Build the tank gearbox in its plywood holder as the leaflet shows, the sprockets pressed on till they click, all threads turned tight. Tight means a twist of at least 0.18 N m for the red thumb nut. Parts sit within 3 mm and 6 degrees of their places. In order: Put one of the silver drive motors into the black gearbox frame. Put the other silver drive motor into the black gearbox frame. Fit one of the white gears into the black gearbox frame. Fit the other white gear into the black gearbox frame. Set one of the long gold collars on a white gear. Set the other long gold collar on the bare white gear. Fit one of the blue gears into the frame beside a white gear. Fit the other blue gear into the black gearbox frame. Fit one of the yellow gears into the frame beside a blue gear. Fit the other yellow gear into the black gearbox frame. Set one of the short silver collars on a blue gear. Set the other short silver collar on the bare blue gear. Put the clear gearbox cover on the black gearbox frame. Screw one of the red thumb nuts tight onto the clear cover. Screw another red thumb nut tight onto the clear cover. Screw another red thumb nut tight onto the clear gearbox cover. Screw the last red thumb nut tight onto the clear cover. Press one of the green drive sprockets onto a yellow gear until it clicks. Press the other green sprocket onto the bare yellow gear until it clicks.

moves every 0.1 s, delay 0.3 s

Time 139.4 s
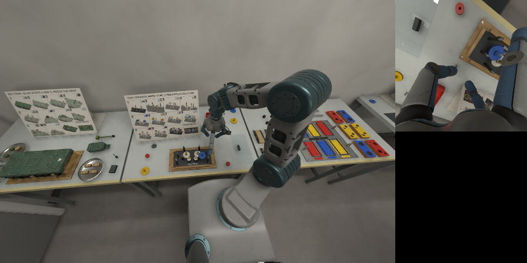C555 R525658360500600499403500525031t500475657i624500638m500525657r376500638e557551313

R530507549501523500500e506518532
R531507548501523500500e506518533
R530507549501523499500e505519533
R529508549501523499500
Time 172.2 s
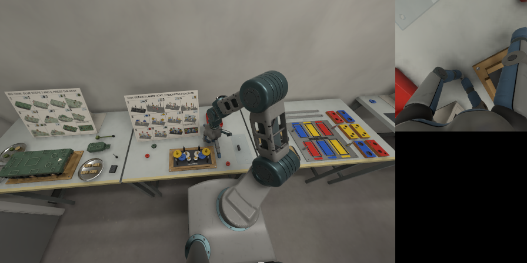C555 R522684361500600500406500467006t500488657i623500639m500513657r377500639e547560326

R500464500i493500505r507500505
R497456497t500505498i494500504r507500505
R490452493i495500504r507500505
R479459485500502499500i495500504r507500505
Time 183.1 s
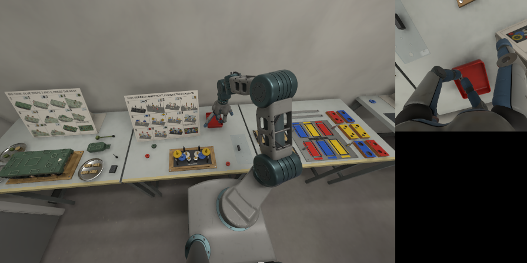C555 R532664384500600501442500581006t500487656i603500653m500512657r396500653e555559328

R475491448499470500500
R474491448499470500500
R474491448499470500500
R475491449499470500500
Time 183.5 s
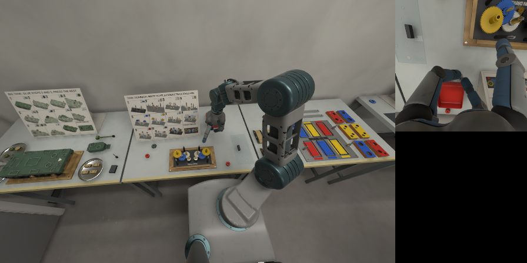C555 R523661365500600501416500554006t500487656i602500654m500512657r397500653e555554317

R476493451499472500500
R477497455499475500500
R483505467499484500500
R490512480
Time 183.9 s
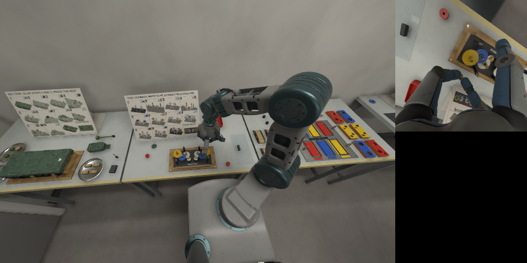C555 R513657343500600501401500513006t500487656i602500654m500512657r398500654e556549305

R496514491
R499512497e494505501
R500508500
R500505500
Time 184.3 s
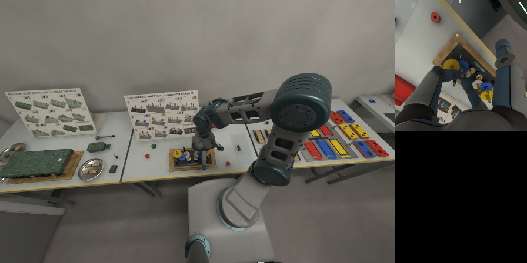C555 R507660331500600500400500494006t500487656i602500654m500512657r398500654e555548302

R499502501
hold
hold
hold
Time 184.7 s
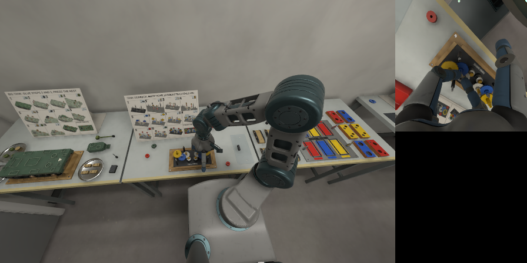C555 R507663330500600500400500494006t500487656i602500654m500512657r398500654e553549302

hold
R501501500
R501503500
R500504500
R500504500
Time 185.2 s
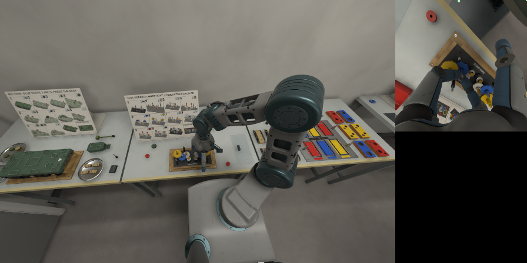C555 R507663331500600500400500494006t500487656i602500654m500512657r398500654e553549302

R500504500
R500504500
R500503500
R500502500
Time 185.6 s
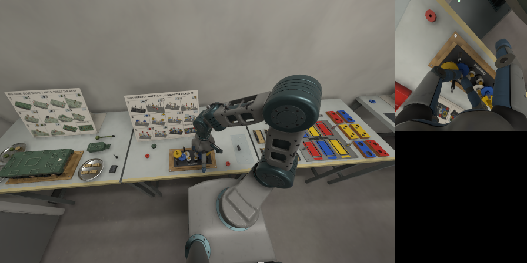C555 R507665331500600500400500494006t500487656i602500654m500512657r398500654e552550303

hold
hold
hold
R500505500
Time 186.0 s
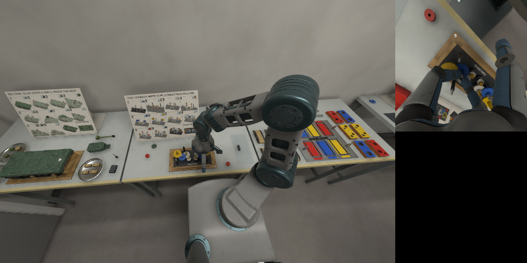C555 R507666331500600500400500494006t500487656i602500654m500512657r398500654e551550303

R500509500
R500509500
R500507500t500503499m500494497
Rt500501500m500498499
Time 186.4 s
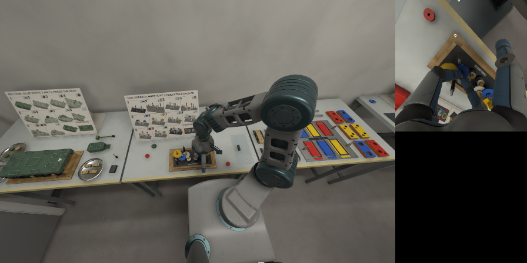C555 R507667331500600500400500494006t500487656i602500654m500512657r398500654e550551304

Rt500499500m500501500
Rt500497500m500503500
hold
hold
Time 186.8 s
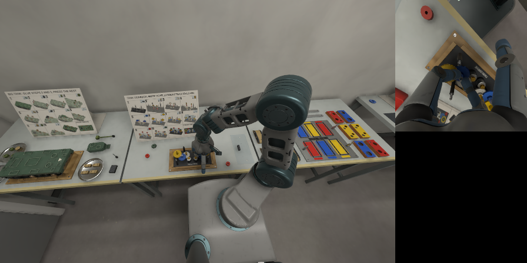C555 R507669331500600500400500494007t500486657i602500654m500513657r398500654e549551305

hold
hold
R500491500i501500499m500501500r499500499
R502480501
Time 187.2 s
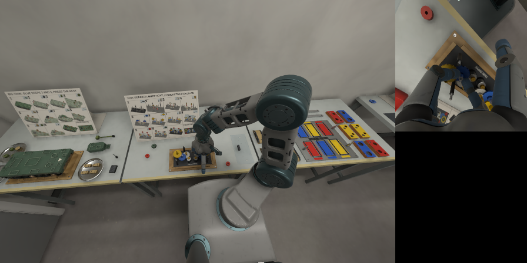C555 R507669331500600500400500494012t500484657i602500654m500515657r398500654e549551305

R510471503i509500495m500501500r491500495
R522470507t500497500i513500491m500504500r485500491
R537483511500499500500i514500490r484500489
R549499515t500497500i512500491
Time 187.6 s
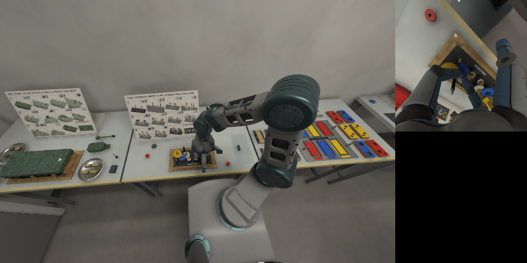C555 R508664331500600500400500494013t500484657i603500653m500515657r397500653e551550303

R554510517i509500493r493500494
R555513517500499499500i507500495r495500495
R555513516m500501501
R555513516
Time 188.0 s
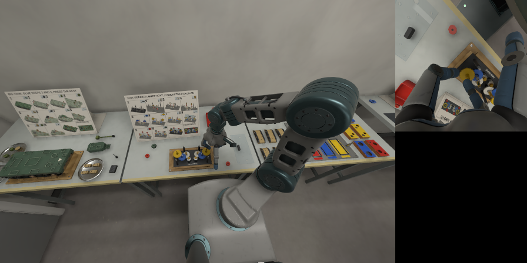C555 R527659337499600500400499493019t500481657i620500642m500519657r380500642e565547297

R555514516i501500499m500501500
R553514516501499500500r499500499
R545513514
R535513511
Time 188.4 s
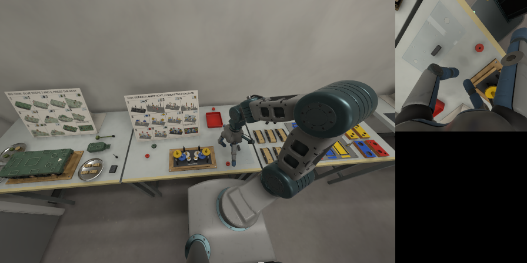C555 R550665344500600500400500492021t500480657i624500639m500520658r377500639e570548298

R521513507500500499500
R510512503
R503507501
hold
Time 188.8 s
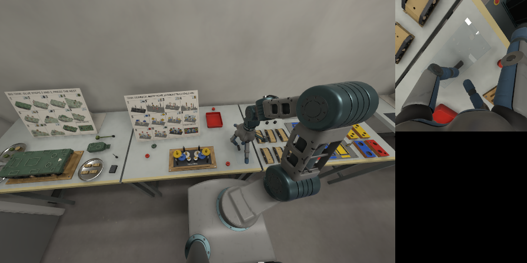C555 R565671349499600500400499491021t500480657i624500638m500520657r376500638e574551303

hold
hold
R499508499e500505503
R499517499
R500521500
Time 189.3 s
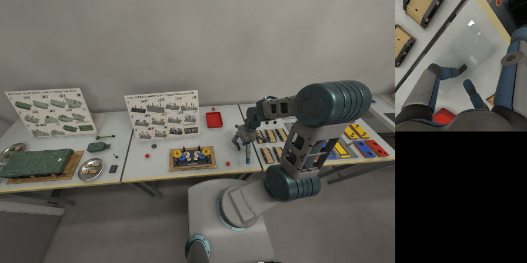C555 R566673349500600500400500491021t500480657i624500638m500520657r376500638e574551305

R500520500
R500515500
R500510500
R500505500
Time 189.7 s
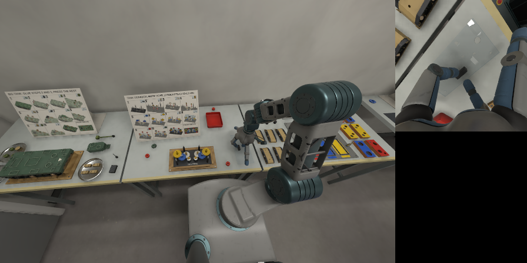C555 R566679349500600500400500491021t500480657i624500638m500520657r376500638e573555310

R500502500
Rt500504501m500496501
hold
hold
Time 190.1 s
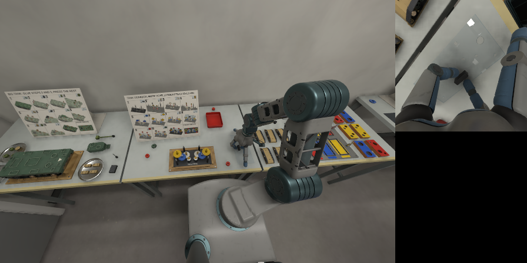C555 R566683349500600500400500491020t500480657i624500638m500520657r376500638e572556312

Rt500505500m500495500
Rt500505500m500495500
Rt500505500m500495500
Rt500503498m500496497
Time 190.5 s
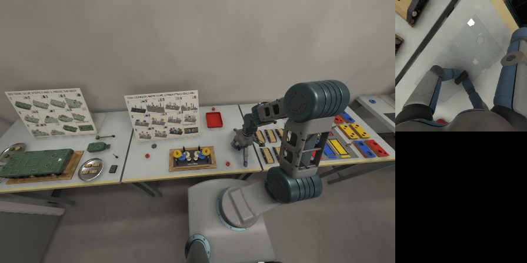C555 R566683349500600500400500491013t500484658i624500638m500516658r376500638e572556312

Rt500507495i498500502m500489493r503500502
Rt500511493i494500505m500482489r506500505
Ri493500506r507500506
Ri493500506r507500505
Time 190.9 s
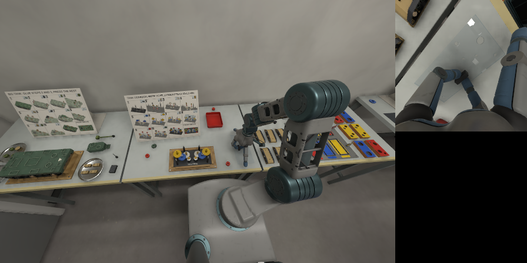C555 R566683349500600500400500491008t500487658i624500638m500514658r376500638e572556312

Ri493500505r507500505
Ri493500505r507500505
Ri493500505r507500505
Ri493500505r507500505
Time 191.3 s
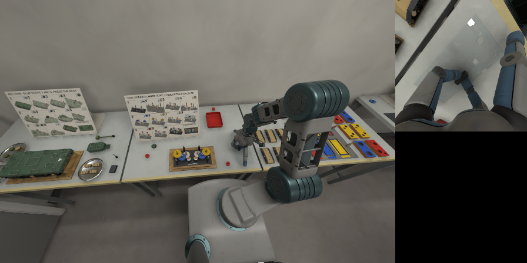C555 R566683349500600500400500491007t500488657i617500645m500513657r384500645e572556312

R500497500i493500505r507500504
R500491500i495500503r507500504
R500482500i499500501r508500504
R499475499i501500499r508500504
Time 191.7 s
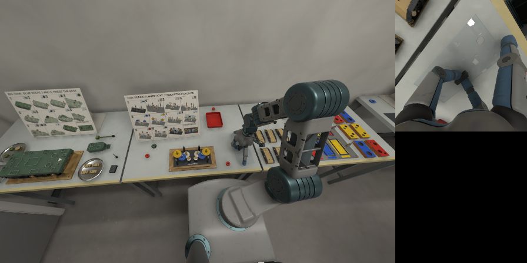C555 R566683349500600500400500491007t500488657i609500650m500513657r392500650e572556312

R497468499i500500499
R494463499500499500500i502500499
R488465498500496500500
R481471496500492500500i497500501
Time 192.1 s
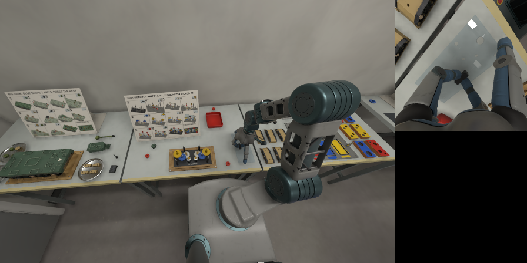C555 R566675349500600500400500491007t500488657i607500652m500513657r401500655e574551304

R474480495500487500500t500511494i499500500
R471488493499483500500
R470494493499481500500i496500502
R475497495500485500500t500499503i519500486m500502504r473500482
